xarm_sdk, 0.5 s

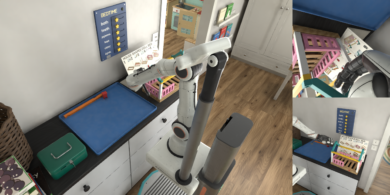R 510 -261 254, -5 -100 0, 73 -4 -68, 30, tips 21 41 177, 34 92 178, 9 92 178, -14 57 94, -30 55 85. Base. Camera -237 675 1086, 49 -57 -67, -75 -66 2
arm.set_servo_cartesian([509.9, -261.2, 254.2, -90.1, 47.2, 176.8])
arm.set_gripper_position(185)
arm.move_thumb(20.7, 40.7, 176.8)
arm.move_index(33.8, 91.5, 177.9)
arm.move_middle(8.7, 91.7, 177.7)
arm.move_ring(-14.4, 56.8, 94.3)
arm.move_little(-30.0, 55.0, 84.7)
base.move(0.0, 0.0, 0.0)

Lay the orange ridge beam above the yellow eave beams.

arm.set_servo_cartesian([511.3, -235.8, 263.0, -90.0, 47.2, 176.5])
arm.set_gripper_position(186)
arm.move_thumb(20.8, 40.5, 176.8)
arm.move_index(33.8, 91.2, 177.8)
arm.move_middle(8.7, 91.6, 177.7)
arm.move_ring(-14.5, 57.3, 93.8)
arm.move_little(-30.2, 55.9, 84.1)
base.move(0.0, 0.1, 0.0)
